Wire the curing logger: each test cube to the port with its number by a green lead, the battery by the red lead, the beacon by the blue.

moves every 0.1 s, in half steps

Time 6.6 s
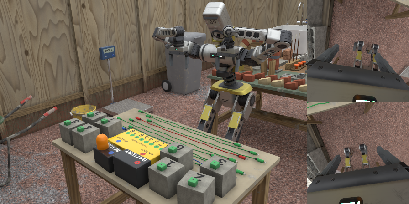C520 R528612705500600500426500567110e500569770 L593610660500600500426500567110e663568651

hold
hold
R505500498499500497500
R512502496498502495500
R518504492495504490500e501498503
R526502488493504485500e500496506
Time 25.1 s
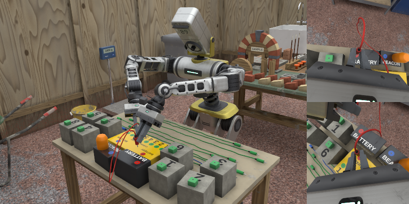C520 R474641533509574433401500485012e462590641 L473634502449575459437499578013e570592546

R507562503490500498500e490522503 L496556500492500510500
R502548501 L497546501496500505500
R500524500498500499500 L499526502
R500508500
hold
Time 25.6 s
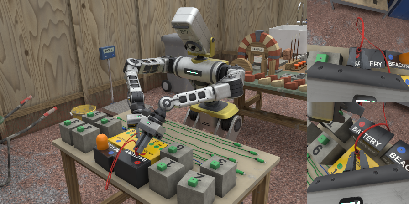C520 R475652534510571430401500486012e460594641 L472644502445571456437499578013e572597544

hold
hold
hold
hold
hold
hold
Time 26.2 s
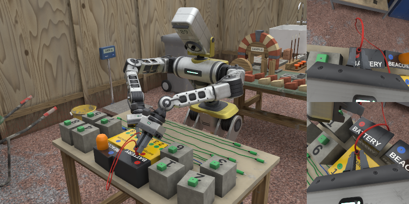C520 R475652534510571430401500486012e460594641 L472644502445571456437500578013e572596544

R498514499 L499514502
R497528501 L498526506497502501500
R497530501 L496528505
R500522500 L499522502
R500516500 L500516500
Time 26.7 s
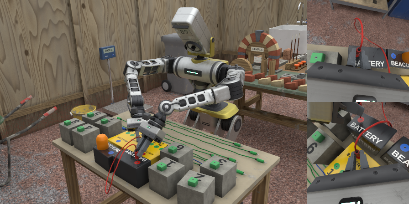C520 R475657534510571430401500486012e460597641 L471649503444570456438500579013e572599544

R500512500 L500512500
R501508498 L498508499
R501506496 L498508499
R501510498 L499510497
R500512500 L499514497
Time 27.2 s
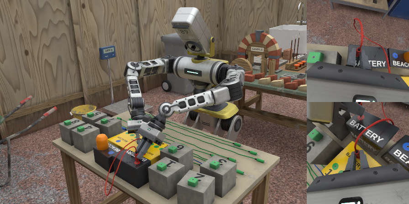C520 R475659534510571430401500486012e461599640 L471651503444570456438500579013e571600544

R500512500 L501514498
hold
hold
hold
R500518500 L501524498501500496500
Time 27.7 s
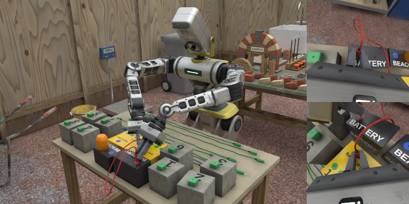C520 R475660534510570429401500486012e461599640 L471651503444570456438500579013e571600544

R499530502504498500500 L500534500
R499536502506498500500 L502538501504500495500e490504503
R499542502 L502544501e489508502
R499536502 L503544499
R499532502 L503540499
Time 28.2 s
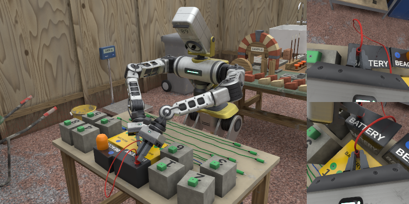C520 R475662534511570429401500485012e461601640 L471653503443569455438500579013e571601544

R499520502 L500522500504500495500
R500506500504500500500 L500508500
R500504500 L501504498
hold
hold
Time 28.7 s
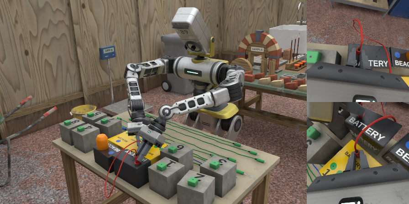C520 R475662534511570430401500485012e460601640 L471653503444570456438500579013e571601544

R500504500502500501510 L500504500501500498510
R499504502502500501507 L500504500500500500507
R500502500
hold
R499490508502500501493e499482504 L510486508499500497496
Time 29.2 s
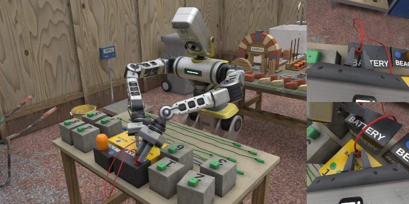C520 R475662534511571430401500485013e461601640 L472654503444571456438500579015e571601544

R496474526e487462518 L528464521500502496500
R493454542504498501506e476452534 L543444533497510490504
R493438553509496505500e476444540 L549438535494518483500
R492448555516494508500e484448537 L549450529492522476500
R490458554519490512500e489458530 L550468521491524473500
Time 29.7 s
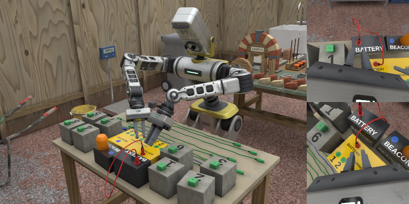C520 R473650546509577437402496481020e456588648 L484640511450576460451513586020e582592543

R488466555521490512500e492464527 L551480513491524473500
R485472556523490513500e495466524 L553488507493522474500
R484478554525490512500e497474518 L555492506494522472504
R484482554525490512500e500474517 L555494506492522471500
R483486556523490513500 L554496503491522473500
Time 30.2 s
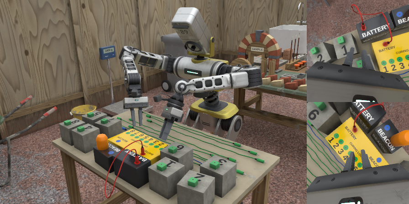C520 R469643561504590457405490470020e455579654 L498637513462585463476530592024e590587543

R481486555523490513500 L555498502493524474500
R481488555523492513500 L556498500493522474500
R484488554523492513500 L557500502491522473500
R484490554525490514500 L554500503491522473503
R483492551525490514500e508478507 L555502502492522471500e522488504
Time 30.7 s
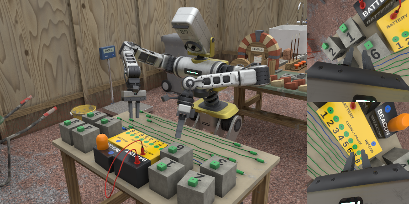C520 R464640577495597477410486459020e455574659 L514637514476590463505539592027e598585544

R483496549523492513500e509478505 L553504501492522471500e521488506
R485498550523492513500e507482505 L552506503491522473500
R485500550525490514500e505488504 L552506503493522474500
R486502548523490513500e506488502 L552508503493522474500
R488506549523492513500e508488501 L550510504491522473500
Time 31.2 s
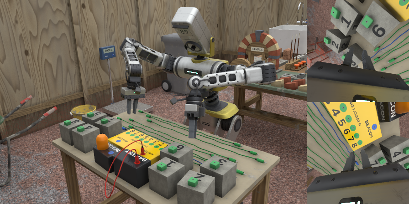C520 R460640590484599498416485448020e456569661 L529638515491591459535541584027e604583545

R487506546523492513500e507490498 L550510504492522471500
R487508544523490513500e508492497 L547510505492522471500
R487510544523490513500 L547514505491522473500
R490512543523492513500 L547516505493522474500
R490514543525492514500 L547514505493522474500
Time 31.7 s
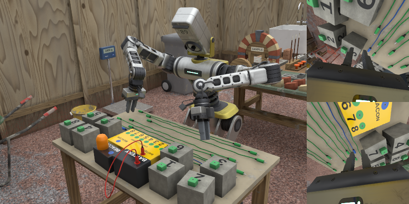C520 R457642602472595515422487439020e458567660 L541641516504588453560536572027e610584546

R490518543525490514500 L545516504491522473500
R491522541524490511500 L544520504491522473500
R491526540524492511500e496516488 L543524506491522473500e517518500
R490528537523492513500e493524485 L541526505493522474500e518522498
R492534533523490513500 L539532504493522474500
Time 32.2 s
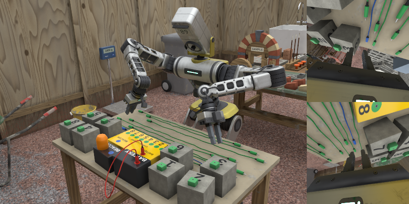C520 R454649614458584534430493429020e458570657 L554648518515581443583521552027e615588546

R492542531523490513500 L537538503491522473500
R494548528521492512500 L531546503491522473500e506528496
R494552521517494511500e498542471 L527552502493520474500e502536494
R495550513514494508500e492550476 L519556501493518478500e496536494
R497546507511494506500 L511556500494516483500e486530492
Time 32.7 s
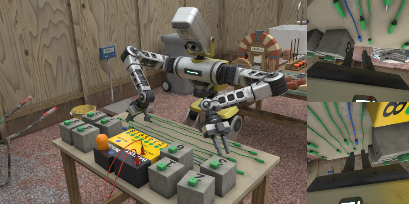C520 R452662620447573544435499424020e458579650 L561662518521572434594503534027e617596545

R500534504507498505500 L506542500496510488500
L502520501
R500502500
hold
hold
R478512519500498500500e481508521
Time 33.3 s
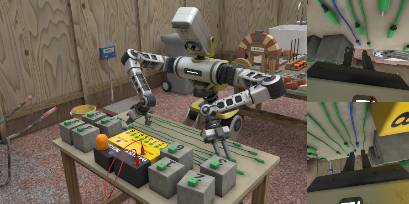C520 R452665620446571545436500424020e458582647 L561666518522570432595500531027e614598544

R455524539500496500500e460524543
R453534540501496498500e458536544 L500498500
R463538529500496500500e465542536
R480538518
R493534508
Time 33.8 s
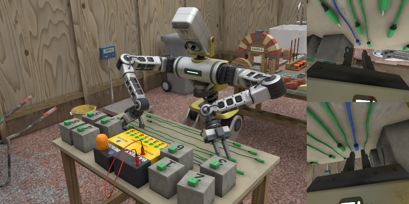C520 R442674628445571544438500421020e450591656 L561666518522570433595500531027e615598544

R496520499
R498508495
R497506497
R499510497
R500508500
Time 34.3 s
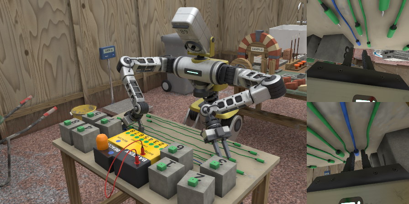C520 R442678628445571544438500422020e450594655 L561666518522570433595500531027e615598544

hold
hold
R502502501500500500480
hold
R500502500
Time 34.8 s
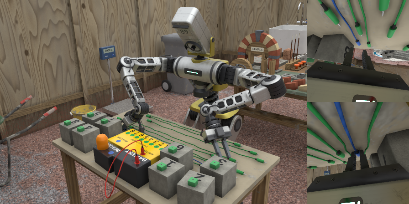C520 R442678628444570544438500421013e450594655 L561666518522570433595500531027e615598544

hold
R501502498
R507502494
R513502488
R512502490
hold
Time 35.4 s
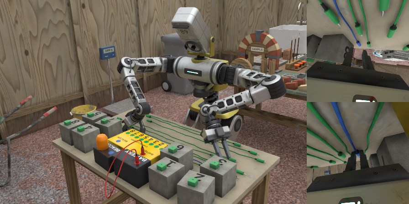C520 R444678626444570544438500421013e451595653 L561666518522570433595500531027e615598544

hold
hold
L508508478e516514504
L517516455e529522507
L523520445e527518508
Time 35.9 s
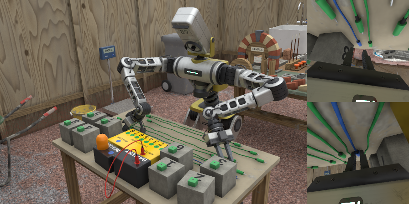C520 R444678626444570544438500421012e451595653 L563667513522571433595500531027e618601545

L522522448e517516506
L516528463e512518502
L508534478502500501500
L504532491
L501526498
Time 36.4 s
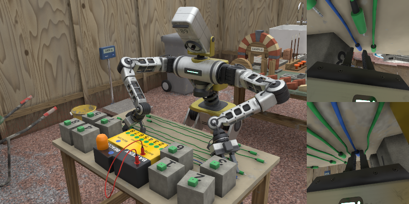C520 R444678626444570544438500421012e451594653 L567676505522571433595500532027e620604546

L498520499
L500516500
L500508500
L500502500
L500502500500500500473
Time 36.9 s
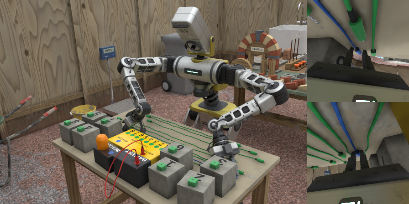C520 R444678626444571544438500421012e451594653 L567678504522571433595500532027e618605545

hold
hold
hold
hold
hold
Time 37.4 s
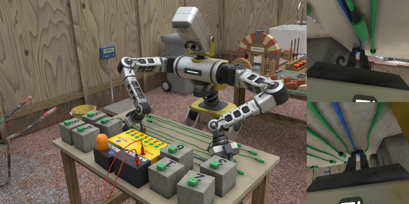C520 R444678626444571544438500421012e451594653 L567678505522571433595500532013e618605545

R501472496498502499500 L493472502
R504440491496504499500 L490440505500496504500
R505414487493510497500 L488414504503486510500
R504406484489514496500 L486406503506480513500
R500408483484518496500e501446532 L485408501507476515500
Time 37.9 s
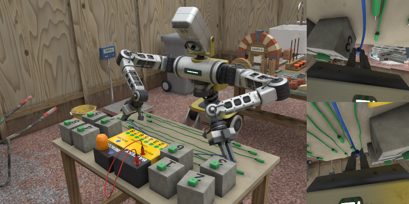C520 R445659623450575543432496427012e450585658 L564659505523575438591506542013e621601546

R497416484482520496500e503452531 L486416497507472520500
R493424480481520495500 L482424491507470520500e486474497
R488430476481520495500 L477430487507470520500e476466495
R482434474481522495500 L472434483507472520500e472472494
R479438471481522495500 L472438479507472520500e471480493
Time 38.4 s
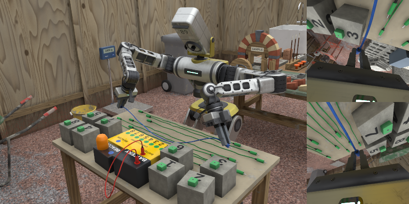C520 R442641618461584537419488442012e451575665 L559641503524583449575518564013e616594545

R475440465481520495500 L469442475507470520500e464478493
R471444463480520497500 L466444472507470522500e462478494
R470446461480520497500 L465446469507472522500e455478494
R469448458481520495500 L461448466507474522500e450476496
R465454457478520496500 L458452465507474522500
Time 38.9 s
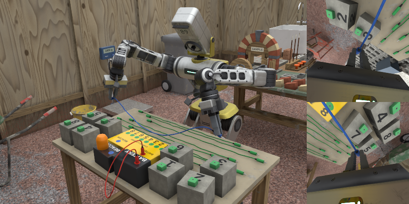C520 R434624606473593526408483464012e453572664 L548624494518591463548525584013e605588544

R462460454475518497500 L455458466506474524500
R462464449474516496500 L452464463506476528500
R458470446472516496500 L449470459506480530500
R455478443471514498500 L445476460503482531500
R454484442468512499500 L443482459503484531500
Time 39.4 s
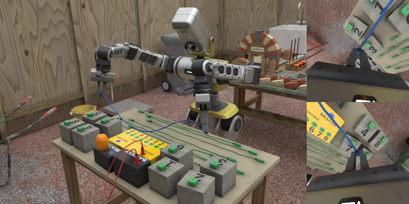C520 R422615591479598505403480483012e456574657 L534615483499595470522529593013e589585544

R452490439468510501500 L441488458502486533500
R453494437466510500500 L438494461500486534500
R458498435467510498500 L429498473500484534500
R466500438468510499500 L421500489503484531500
R478504445473510498500 L420504508505484527500
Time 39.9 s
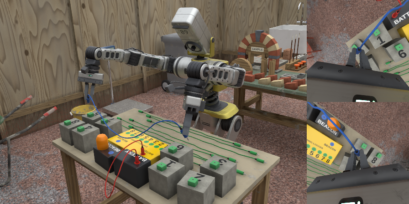C520 R411614574480595477402479499013e461581646 L514614477474592471499530595013e573586546

R488504453477512498500e545522444 L422504520504484523500
R498506459480512497500e551524444 L422506530505484521500
R505506470486510497500e532518465 L415508545507484520500e483504504
R503506486494506498500e512508492 L428508543508486514500
R500500496498502499500 L463502524504492506500
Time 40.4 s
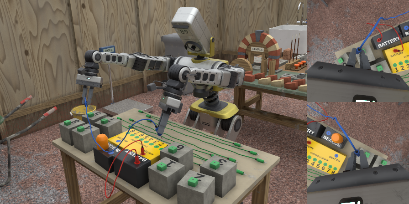C520 R411616567480592467402482510013e469586636 L494616486463589471481523595013e566587548

R500500500 L493502506
hold
hold
hold
hold
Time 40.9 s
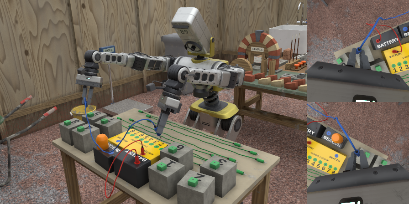C520 R411616567480592467402483510012e469585636 L494616486463588471480523595013e566587548

R500500500
hold
hold
R498500495497502501500e472492528 L491504507500498504500
R501506496496504500500e440482563 L484508513502496507500
R509510504492502499500e436480572 L481510516501494509500
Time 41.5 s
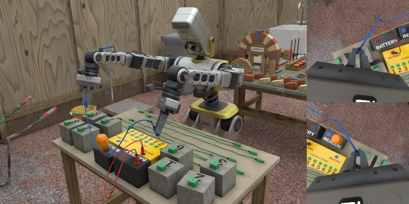C520 R411617566479592466402482511012e462584643 L492617488462588471478522595013e568588547

R512510502493502497500e461488553 L481510516501494509500
R513510501493504497500e472496534 L481512516501496509500
R518516498488506498500 L463520529503492514500
R526530499482508497500 L442534546505486521500
R533536498478510496500 L432538556504484523500
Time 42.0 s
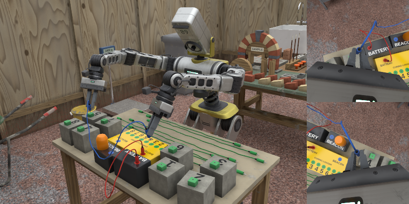C520 R415620566479589458403485517012e452582657 L485621494455584470470518594013e571593545

R537540497478512496500 L431540557504484523500
R541544498478512496500 L431540557505486521500e486518503
R545550500478512496500 L431538557504488519500e474514507
R549552499478510496500 L431538557504490517500e466518511
R550554498480508497500 L434540556503492516500e463522512
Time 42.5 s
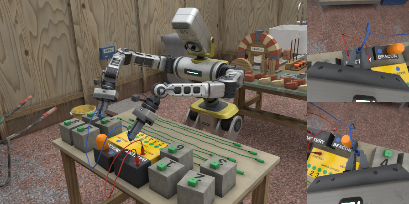C520 R426632566476579443405493530012e445584670 L466632510444575466455507589013e565598546

R549554499484508496500 L434542556501492513500e455520517
R549554501488506498500 L434540556503494510500
R544550502492504499500 L439538554502496507500
R538544502494504498500e498514493 L445536550500496504500
R533536502496502499500e500508494 L451532544
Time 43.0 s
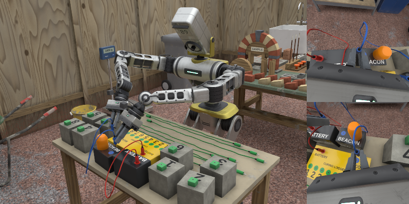C520 R440648566474571435407499536012e444588670 L446644526439570463449501586013e552604553

R527530502 L461524536499500502500
R517520500 L477514521
R506508500
hold
hold
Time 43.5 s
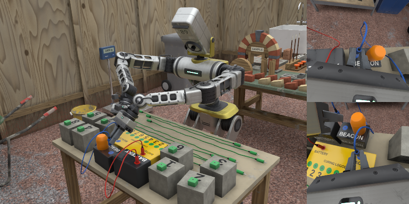C520 R444652566474571434407500536012e444590669 L441648531438569463449500586013e547606557

L500500500
hold
hold
R500512500 L500514500500498500500
R500526500500502500500 L502526501
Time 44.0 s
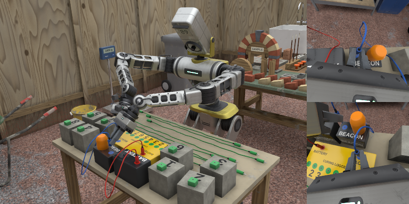C520 R444654566474571434407500537012e444590669 L441650531438569463448500586013e547607557

R502528501 L501528503
R502522501 L500524500502500501500
R500514500 L500516500
R500512500 L500510500
R500508500 L498508499
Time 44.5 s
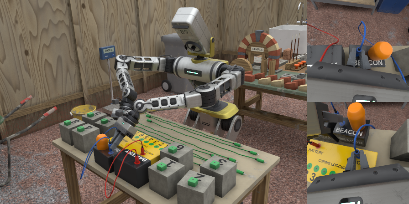C520 R444659566474571434407500537012e444594668 L441655531438569463448499586013e547610557

R499506497 L496508499
R498510499 L498510499
R498514499 L498514499
L500514500
L501512498501500498500
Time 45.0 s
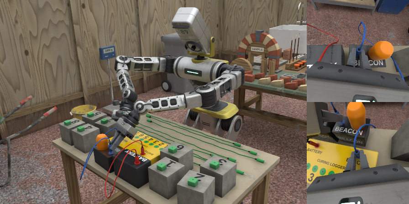C520 R444660566474571434407500537012e444595668 L441655531438569463448500586013e547610557

hold
L498512499
R497506501
hold
R498508499 L500510500
R497518501 L500518500501500498500
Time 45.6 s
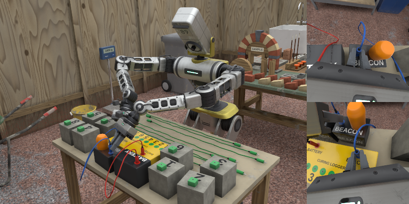C520 R444660566474571434407500537012e444595668 L441656531438569463448500586013e546611557

R499528502503500499500 L500530500501500496500
R499536502505500498500 L502538501504500495500
R499542502 L502544501e492510505
R499536502 L502544501505500493500
R499534502 L502536501
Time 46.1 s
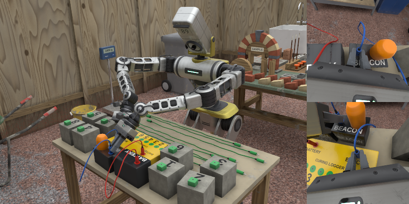C520 R444662566473570433407500537012e443597667 L441658531437568463449500586013e546611558

R499520502 L500522500
R499508502505500498500e503486499 L500508500502500494500
R499504502e503488497 L500506500
hold
hold
